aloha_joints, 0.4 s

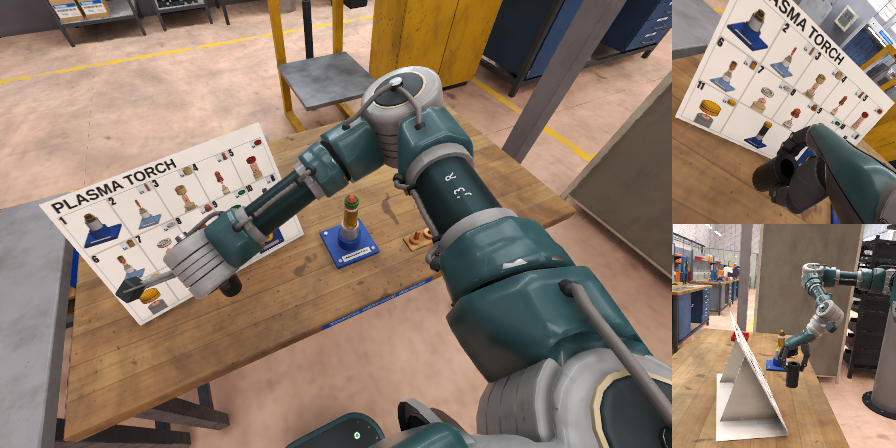R joints 90 17 -113 114 43 -78 108, 473 66 119, 0 0 -100, 100 3 0, 37, tips 14 20 124, 24 71 125, 6 72 125, -10 43 56, -22 42 51. Torso joints 760. Base. Head -24 53. Camera 123 -32 653, 55 -24 -80, -40 -92 0
[1.572, 0.297, -1.971, 1.985, 0.747, -1.356, 1.885, 0.38, 0.014, 0.020, 0.124, 0.024, 0.071, 0.125, 0.006, 0.072, 0.125, -0.010, 0.043, 0.056, -0.022, 0.042, 0.051, 0.760, 0.000, 0.000, 0.000, -0.413, 0.919]

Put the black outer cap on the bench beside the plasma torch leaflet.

[1.455, 0.092, -1.997, 1.796, 0.697, -1.377, 1.960, 0.23, 0.016, 0.041, 0.119, 0.022, 0.059, 0.123, 0.006, 0.063, 0.122, -0.010, 0.042, 0.056, -0.021, 0.041, 0.051, 0.763, 0.000, 0.000, 0.000, -0.413, 0.917]
